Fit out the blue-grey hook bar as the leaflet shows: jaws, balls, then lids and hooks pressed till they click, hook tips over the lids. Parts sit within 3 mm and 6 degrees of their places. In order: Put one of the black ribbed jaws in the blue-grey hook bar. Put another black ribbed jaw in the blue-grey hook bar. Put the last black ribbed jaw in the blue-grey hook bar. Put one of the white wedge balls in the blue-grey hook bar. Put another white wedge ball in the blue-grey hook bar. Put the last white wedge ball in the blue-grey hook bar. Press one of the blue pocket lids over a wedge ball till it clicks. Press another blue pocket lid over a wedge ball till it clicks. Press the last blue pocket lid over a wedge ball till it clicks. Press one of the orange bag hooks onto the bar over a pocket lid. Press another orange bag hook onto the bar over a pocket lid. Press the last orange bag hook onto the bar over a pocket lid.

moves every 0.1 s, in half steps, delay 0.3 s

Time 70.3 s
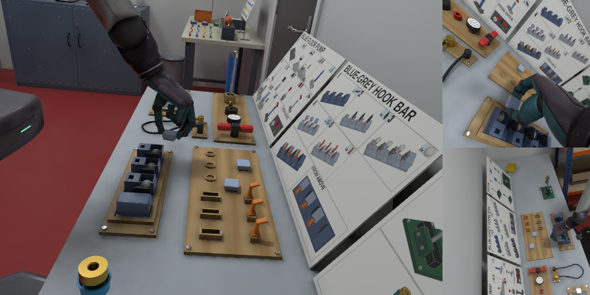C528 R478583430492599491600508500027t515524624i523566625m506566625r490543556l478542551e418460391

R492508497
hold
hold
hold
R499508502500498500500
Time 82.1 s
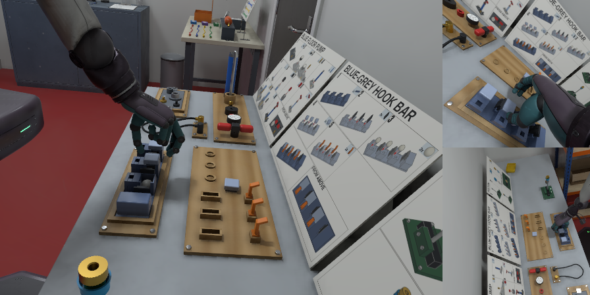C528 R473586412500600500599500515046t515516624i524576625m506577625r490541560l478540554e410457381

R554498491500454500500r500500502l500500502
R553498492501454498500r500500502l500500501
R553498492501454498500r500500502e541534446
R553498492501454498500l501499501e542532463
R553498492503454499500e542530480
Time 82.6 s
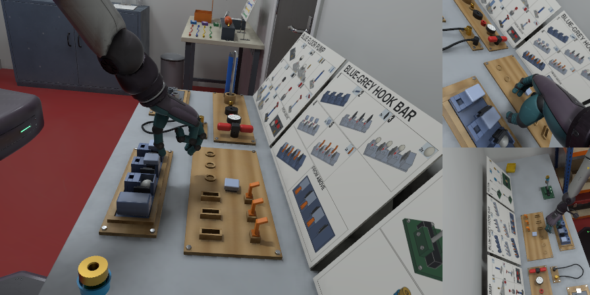C528 R483584411500600499590501544045t515516624i524577626m506577626r490540564l478540558e417461368

R553498492502454501500
R553498492500456500500
R553498492500456500500e548530503
R553500492500456500500e551532510
R553504492500454500500e555536515
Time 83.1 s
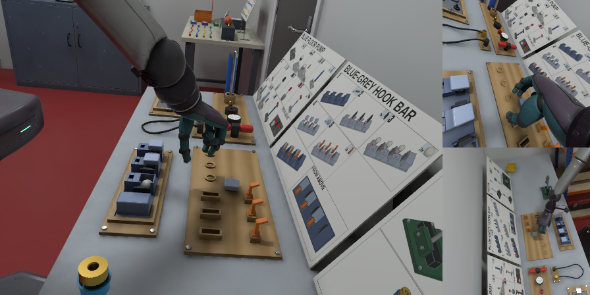C528 R496584409500600500567500574045t515516624i524577626m506577626r490540566l479539560e426468360

R550510493501454498500e558542517
R549518492501454498500e560548518
R540528493500454500500e562552519
R533536493500456500500e560554521
R519538496500462500500e550548519
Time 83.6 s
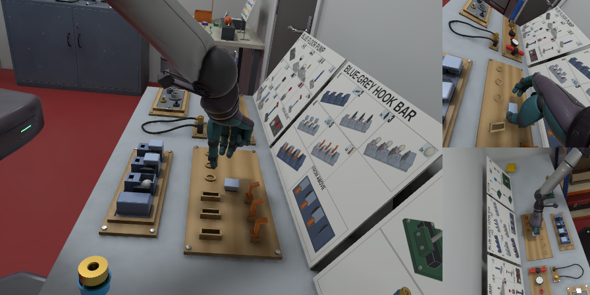C528 R508585407500600500539500592045t515516624i524577626m506577626r490540566l479539560e437475362

R509534497500472500500e537538517
R501522498500484500500
R498510499
hold
hold
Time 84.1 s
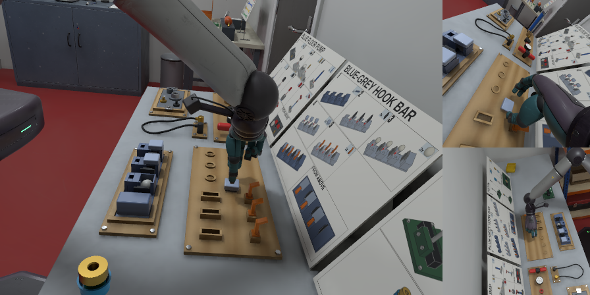C528 R515592406500600500509500600045t515516624i524577626m506577626r490540566l479539560e448485366

hold
R498510499
R498518499e511510509
R498524499e513512513
R498520499e511508517
R498514499e507506514
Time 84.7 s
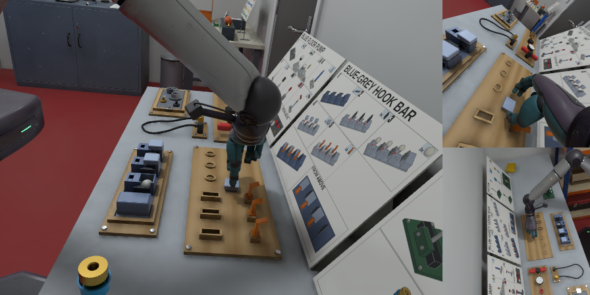C528 R515593406500600500506500600045t515516624i524577626m506577626r490540566l479539560e449487367

R498508499e506504513
Re503502509
hold
hold
hold
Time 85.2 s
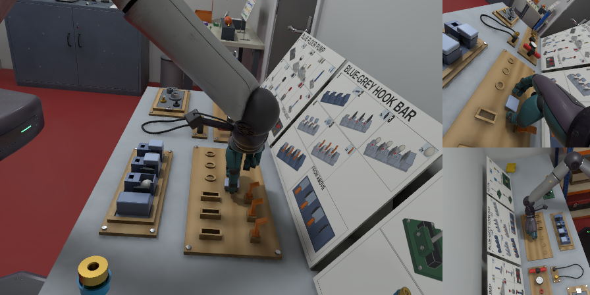C528 R515598406500600500506500600045t515516624i524577626m506577626r490540566l479539560e451488370

Rt500505500i500494500m500494500
hold
Ri500494500m500494500
Rt500504500i500494500m500494500
Ri500494500m500494500
Rt500504500i500494500m500494500
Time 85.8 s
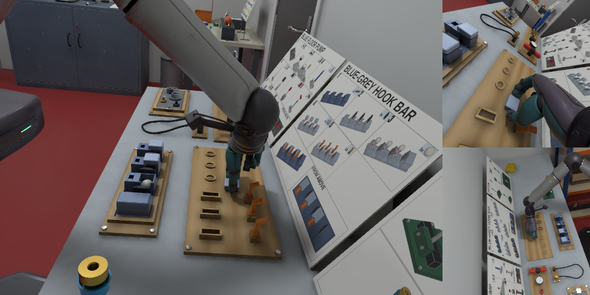C528 R515598406500600500506500600038t515520624i524572626m506572626r490540566l479539560e451488370

Rt500501500i500499499m500499499
Rt501510498i499495499m500496498r500500499l500500499
Rt502521495i499491497m500492496r500500497l500500497
Rt502527492i498488496m499488495l501500497
R498492499t502525492i498488496r500500497
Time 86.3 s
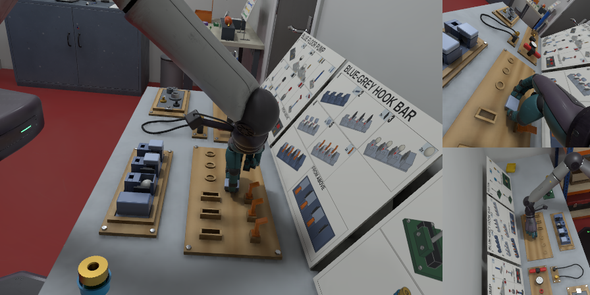C528 R515598406500600500506500600030t515521625i524566625m506567626r490540566l479539560e451488370

R498480499t502526492i498487496m499487495r500500497l501501497e495488518
R497466498498506499500i499486496e485474526
R496452499498516499500r500500497l500500498
R489448498497528501500r500500497l500500498
R483446496497538501500
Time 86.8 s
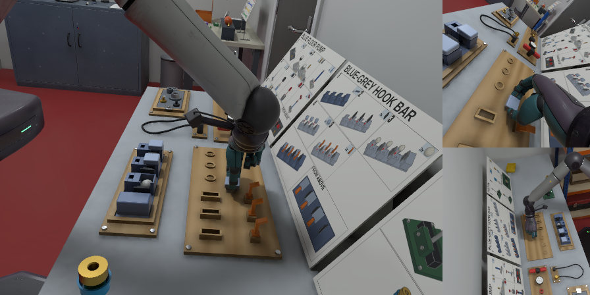C528 R515596406500600500507500600027t515524624i523566625m506566625r491540561l480539555e451488371

R471454493496542499500
R462462492496544499500r499501498l500501498
R455472489496544499500
R451480487494546501500
R448488484494544501500
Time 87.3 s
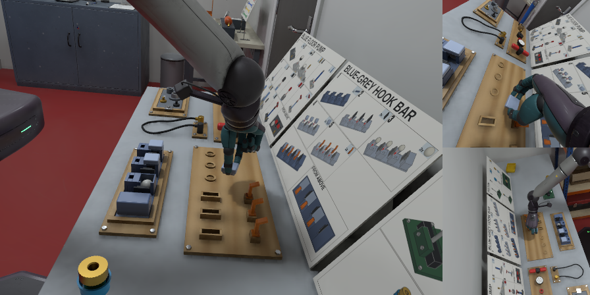C528 R512586406500600498529502596027t515524624i524566625m506566625r491540558l479540553e443477375

R445494485494544501500r500502499l500501499
R445496485494544498500
R445498485494546498500e447466508
R444498487494544498500
R445500485494544501500
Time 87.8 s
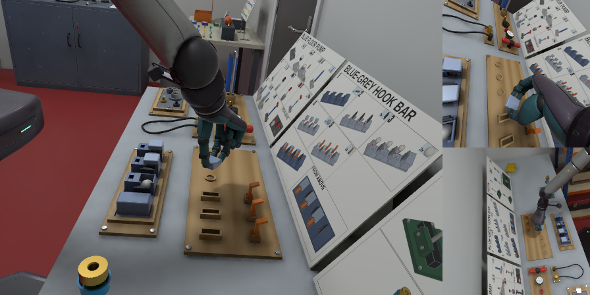C528 R503583403498600495556506583027t515524624i524566625m506566625r490541557l479541551e430467379

R445498485494544501500
R445498485496544499500
R445498485496544499500
R445500485496544499500
R447500486494544501500
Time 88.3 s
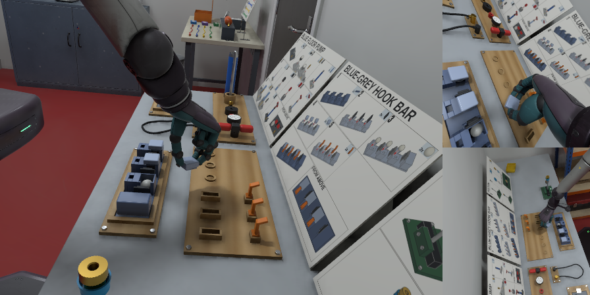C528 R492583400496600492580508559027t515524624i524566625m506566625r490543556l478542551e419460382

R446502488494544501500
R448502487494542501500
R451504487496540499500
R458504487496536499500
R466508489496530499500
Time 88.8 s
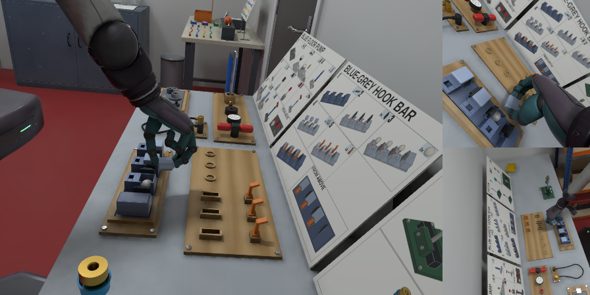C528 R479583397492599490596510527027t515524624i524566625m506566625r490543556l478542551e409456388

R474512492496522499500
R483514493
Rm500488496
R497504498500502500500
hold
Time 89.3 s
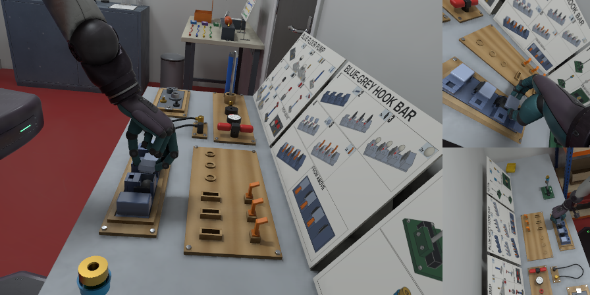C528 R471585395490599489599510503027t515524624i524566625m506566625r490543556l478542551e402456401

hold
hold
R499508497e512502493
R499516497500502500500e523504479
R501520498e529504474
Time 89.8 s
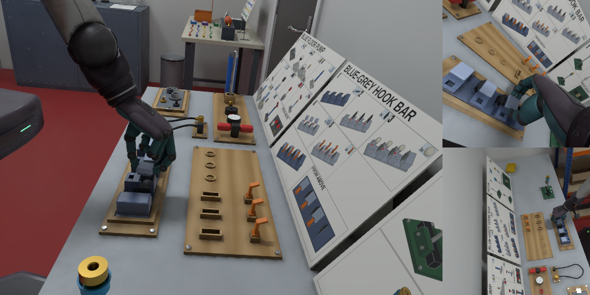C528 R471586395490599489599510502027t515524624i524566625m506566625r490543556l478542551e403456402

R500516500e526504476
R504508505e517504492
R506504509503500499500e511504502
R506502506505500496500
R502502501509500494500
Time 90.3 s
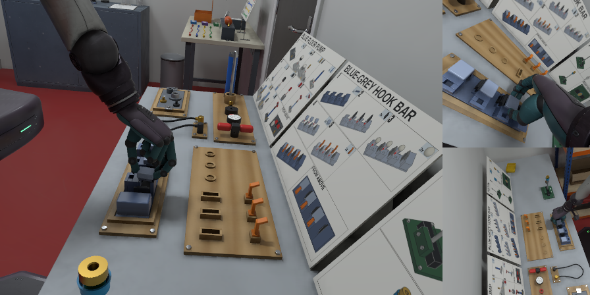C528 R471589395490599489599510501027t515524624i524566625m506566625r490543556l478542551e407457398

R499502497512500489500
R498502496514500486500t505527492
R495502497516500484500
R495504497513500487500
R495508497
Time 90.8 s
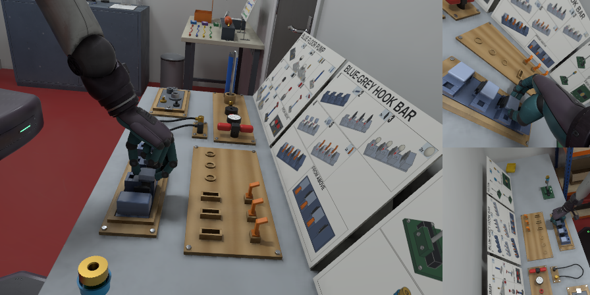C528 R472590396492599493600508501027t514523624i524564625m506565625r490543556l478542551e410457392

R497512498e520510470
R497516501e524510475
R497516501e522510481
Re518508491
Rt503526492m499488495
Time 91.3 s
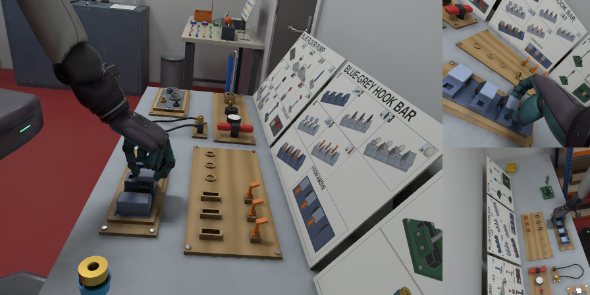C528 R471590395500600500600500501027t515523624i524564625m506565625r490543556l478542551e412457380

hold
hold
R497506501t502520495i498491498m500491497
R497500501t501507499i499497499m500497499
R497498501t500499500i500501500m500501500e497500491
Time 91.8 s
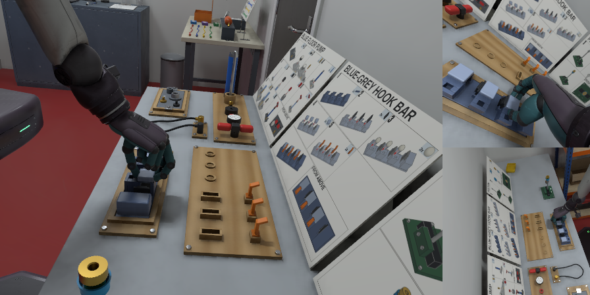C528 R471590395500600500600500501027t515523624i524564625m506564625r490543556l478542551e413458378

R498496499t500497500i501503500m500503500
R497484498t500495500i501505500m500505500
R498468499t501492500i500512500m500512500r500500503l500499503e460486502
R508448498t501495500i500510500m500509500r500499504e442480512
R522440500t501499500r500498507l501498506e440480522
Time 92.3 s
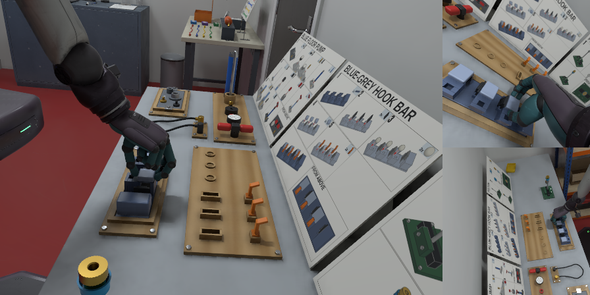C528 R472590396500600500600500501031t514520624i524566625m506566625r490543556l478542551e412458378

R536452500t500502500i500501500r500499504l500499503
R542474502r500501504
R532492499r500500502l500500502
Rr500500502
R504498498
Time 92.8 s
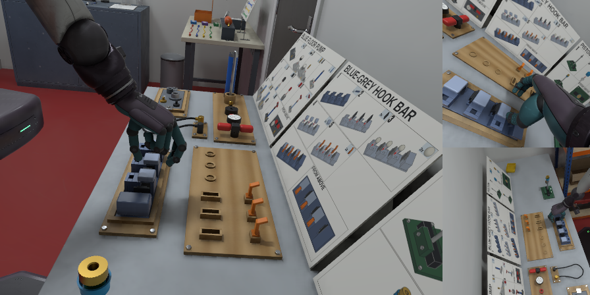C528 R475580396500600500600500501046t515516624i524577625m506577625r490541562l478540556e402454381

Rr500499501l500500502
Rr500499501
hold
Rt500497501i499505501m500496498l501500500
Rt500489502i497514502m499480488
Rt500479500i495523500m499472472
Rt500477498i493520498m500473458
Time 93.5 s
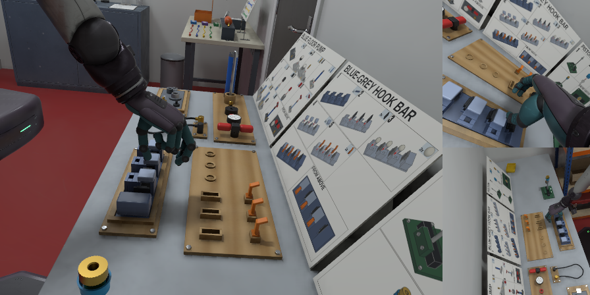C528 R479580395500600500600500501045t515516624i524577625m506577625r490540565l478539559e404455382

Rt500482497i494515496m501487464l500500501
Ri496507498m501495482
Rm501499493
Rm500500496
hold
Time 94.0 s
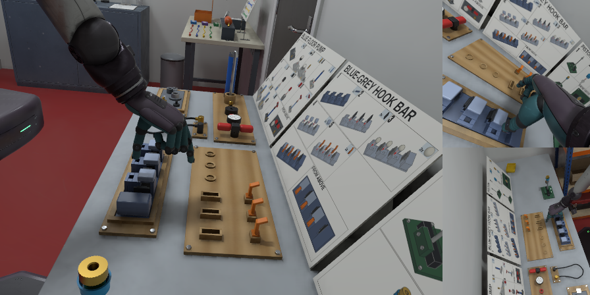C528 R479580395500600500600500501064t515494624i518600625m505545588r490540566l479539559e404455382

R503500499500504500500t500515502i500491502
R516500501500516500500t500517502i500489502
R529502500500530500500t500515501i500488501
R540502501500540500500t500510500i500489500e527510561
R544502498500544500500t500510500i500490500e531512554
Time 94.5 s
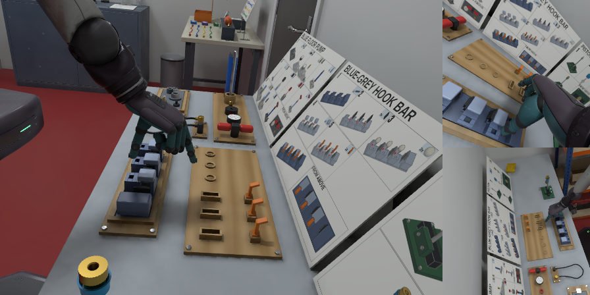C528 R479580395500600500600500501068t515491624i515603624m506544574r490540566l479539560e404455382

R546500499498546499500t500513500i500489500
R544502498500546500500i500489500
R542502499500548500500t500509500i500489500
R542504499500546500500t500508500i500488500
R543502500500546500500t500508500i500494500
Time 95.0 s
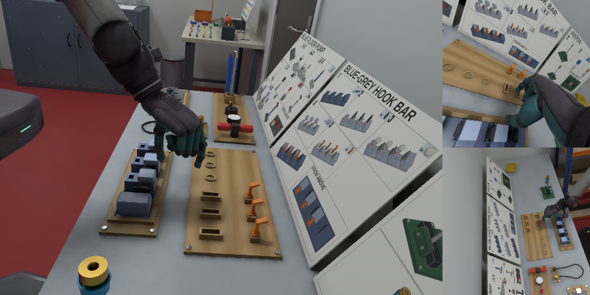C528 R487581395500600500597500475036t515513625i515584626m506544574r490540566l479539560e410457392

R543502500500546500500t500504500i499494500
R544502498500546500500t500501499i500496499
R543502500500546500500t501508498i501489498m500500499r500500499l500500499
R543502500498546499500t500504499i500496499m500500501r500500501
R543502500498546499500t501509498i501492498m500500499r500500499l500500498
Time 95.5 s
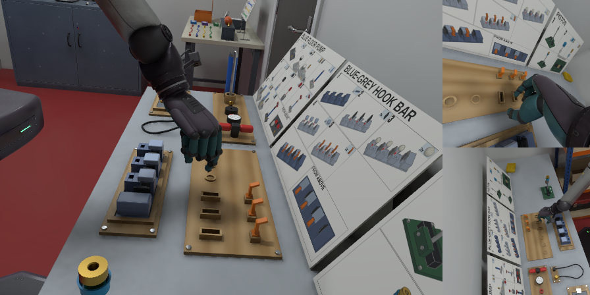C528 R497581395500600500582500443017t515525625i515571626m506544574r490540566l479539560e419461396

R543502500498546499500t499497501i499504501m500500501r500500501l500500501
R544502498500546500500
R544502498501546498500t499495501
R544504498501546498500
R543504500500546500500
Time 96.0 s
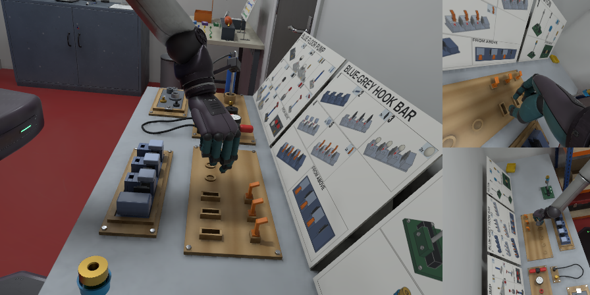C528 R507582396500600500558500419006t516532623i516562624m506543573r490540565l478539559e429467400

R543504500500546500500
R544502498500546500500
R540502498500542500500
R533504498500536500500
R523506498500526500500
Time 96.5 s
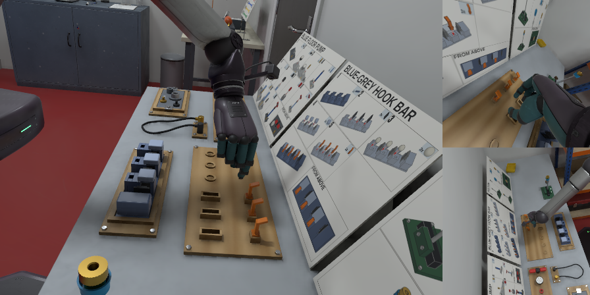C528 R516583396500600500531500405013t515527624i515567625m506544574r490540566l478539560e439476403

R513504499
R504502498500506500500
hold
hold
R498498499
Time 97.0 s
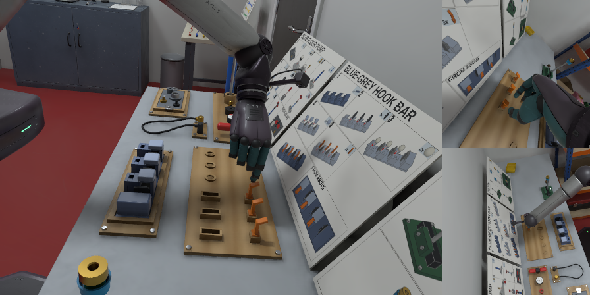C528 R523584396500600500504500400013t515527624i515567625m506544574r490540566l478539560e447485405

R498508499e506506494
R498530499
R498552499
R498560499
R498552499
R498534499
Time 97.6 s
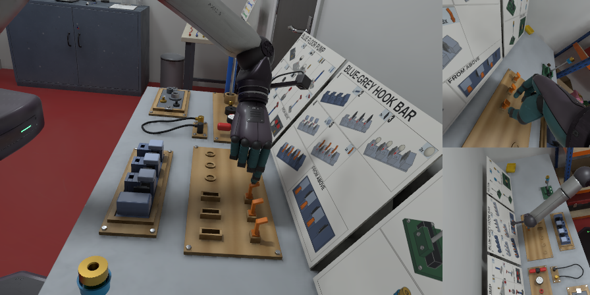C528 R524586395500600500502500400013t515527624i515567625m506544574r490540566l478539560e448486405

hold
hold
hold
Rt500503500i500496500
Rt500505500i500495500
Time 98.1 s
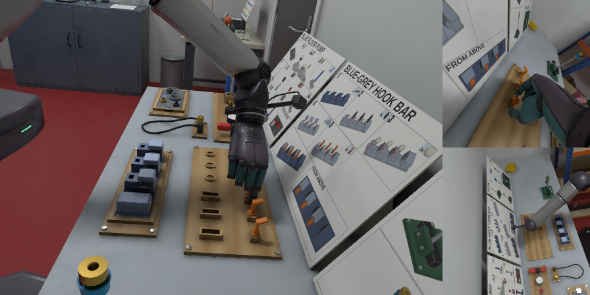C528 R524596395500600500503500400013t515527624i515567625m506544574r490540566l478539560e452491406

Ri500495500
Rt500504500i500494500
Rt500503500i501495500
Rt500503500i501494500
Rt500504500i501494500
Rt500501500i500498499
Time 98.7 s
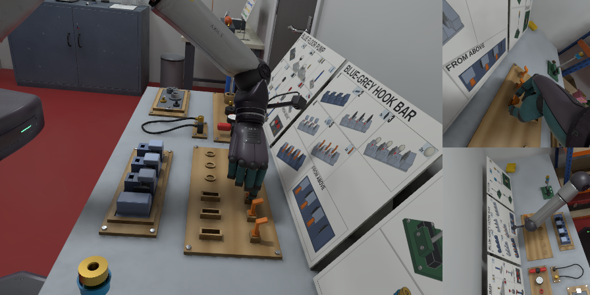C528 R524596396500600500503500400006t515532624i515561626m506544574r490540566l478539560e452491406

Rt501505498i501494497m500500499r500500499l501500499
Rt501509497i502490496m500500497r500500497l501500497
Rt501511496i502489496
R497488501m500500497r500500497l501500497
R497474501i501489496m500500497r500500497l501500498
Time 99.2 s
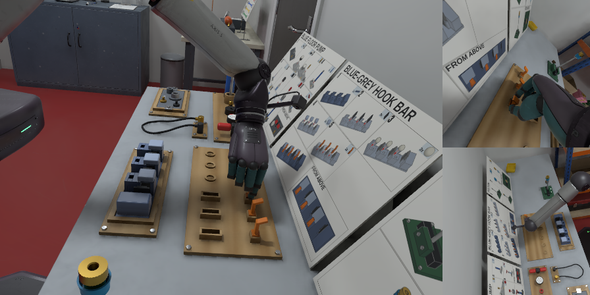C528 R524596395500600500503500400002t515533624i516557626m506544574r490540566l479539560e452491406

R493448503499500502500t501510497m500500497r500500497l500500498
R486428507498500503500m500500497r500500497l500500498
R458426523493500507500
R426440539489500512500m500500497r500500497l500501498
R398464555487500516500e457462524
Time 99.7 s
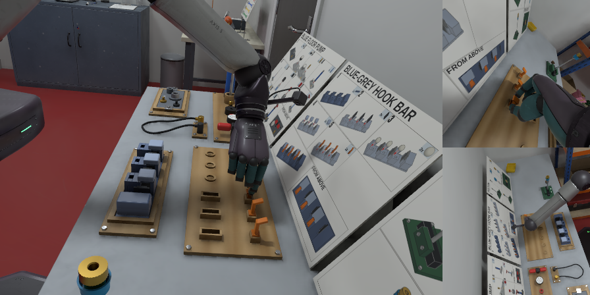C528 R524593396500600500503500400001t515534624i516557625m506544569r490540561l479540556e451489406

R386482563487500516500
R379494566487500516500m500500497r499501498l500501498
R376498566487500516500
R376500566486500517500
R378500568486502517500m500501499r500502499
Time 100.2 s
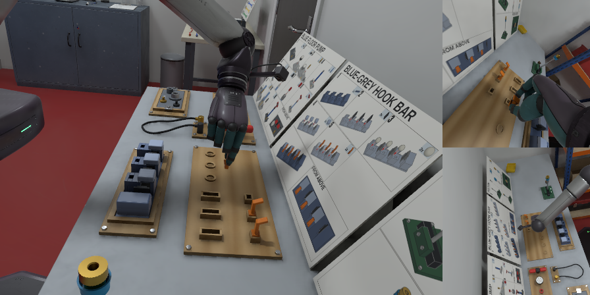C528 R509582404492599493503493400001t515534624i516556625m506544566r491540558l479541553e442480410

R380500569487502516500
R381500567489500517500e476498532
R391504559490500515500
R405508549491500513500
R433516535493500510500
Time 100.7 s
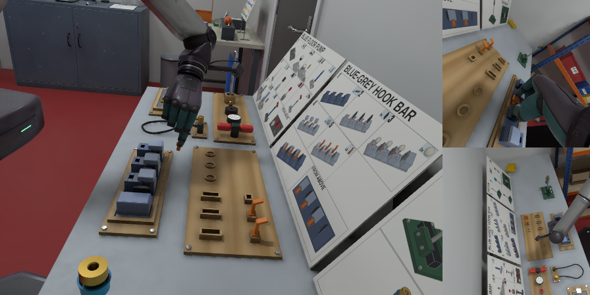C528 R483581419481597483504484401001t515534624i516557625m506545563r490542556l478541551e434477418

R458522523496500507500
R480518508
hold
hold
R498500499
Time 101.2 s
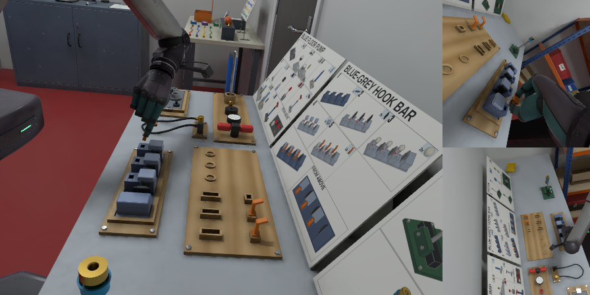C528 R464584429473593477506478403001t515534624i516557625m506545563r490542556l478541551e431477424

hold
hold
R499504497497500498500
R499510497494498494500
R501514498496498492500
R501514498
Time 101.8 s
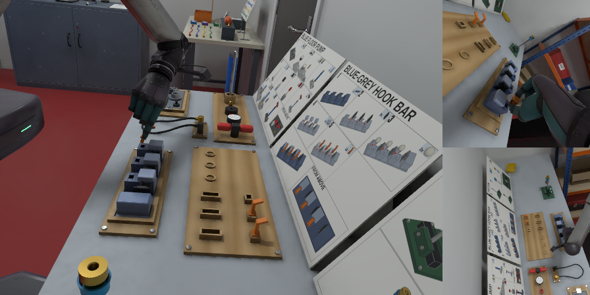C528 R464585429472593477506478403001t515534624i516557625m506545563r490542556l478541551e431478425

R503510502
R504506508
R503502507504500493500
R497500501510500485500
R492500494517500478500
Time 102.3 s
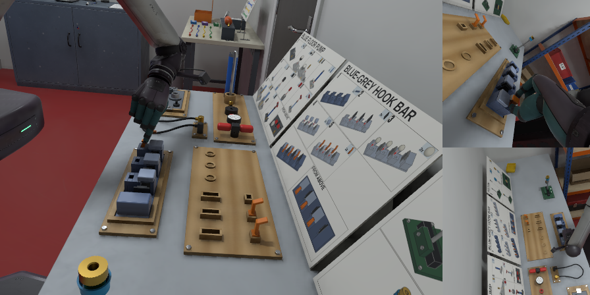C528 R464588429475594474506475403001t515534624i516557625m506545563r490542556l478541551e431480427

R487500494521500476500
R487500494521500476500
R488500492520500477500
R488502492517500478500
R488502492516500479500
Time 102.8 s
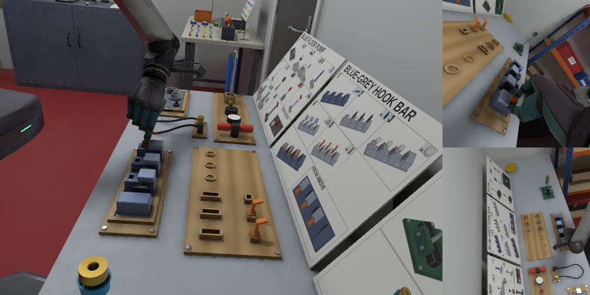C528 R464588429485597482504482402001t514535624i516557625m506545563r490542556l478541551e428476425

R492502494513500484500
hold
hold
hold
R497502498502500497500
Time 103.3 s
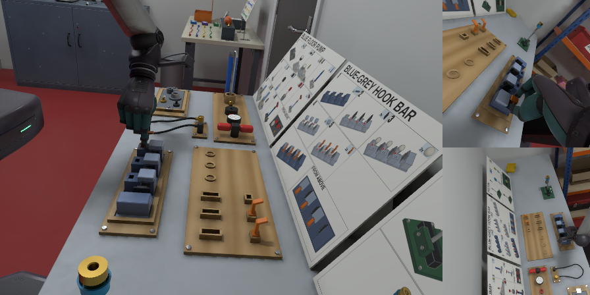C528 R463589429501600494502494400001t515535624i516557625m506545563r490542556l478541551e422470421

R493506496503500495500
R493510496
R495512497
R499514497
R499518497
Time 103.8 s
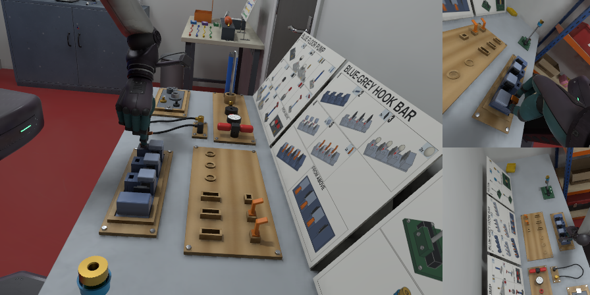C528 R462590428503600496502496400001t514535624i516557625m506545563r490542556l478541551e421469420

R499520497
R498522499
hold
hold
hold
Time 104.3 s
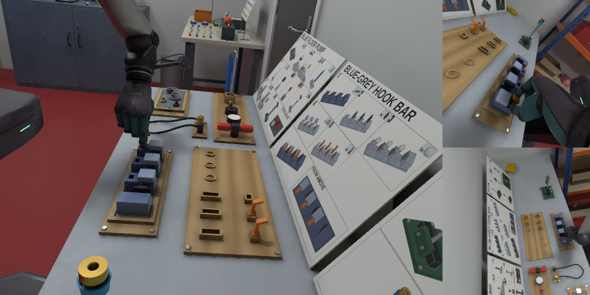C528 R462590428505600497502497400001t514535623i516557625m506545563r490542556l478541551e421469421

R499510497t501505499i501494498
R499502497t500499500i500499500
R499500497t500498500i500502500
R499496497t500496500i499504500
R498484499t500493501i499509500m500500502r500499502l500499502
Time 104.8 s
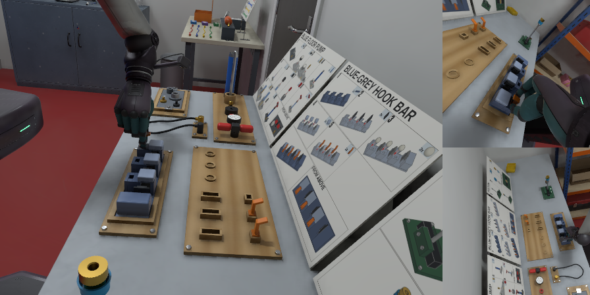C528 R462590428505600497502497400001t514535623i516557625m506545563r490542556l478541551e421469421

R499466497t501492501i499510500m500499506r500497503l500499504
R507446493t501496501i500506500m500499504r500499506l500499503e483476467
R519436482502502501500i500501500m500498505r500499504l501499505
R548446460i500499500m500499504r500500503l501499504
R576466440m500499504r500500502l501499504
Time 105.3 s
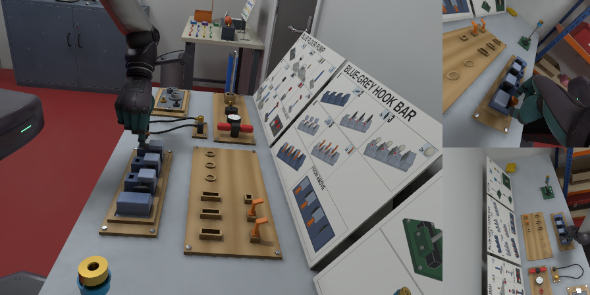C528 R463588428504600496502496400012t514528624i515565625m506545565r490541558l478541553e419468419

R599484424502500501500r500500502l500500502
R607494420m500500502r500500502
R606498417502500501500r500500502
R606498417m500501502r500500502
R606498417502500501500
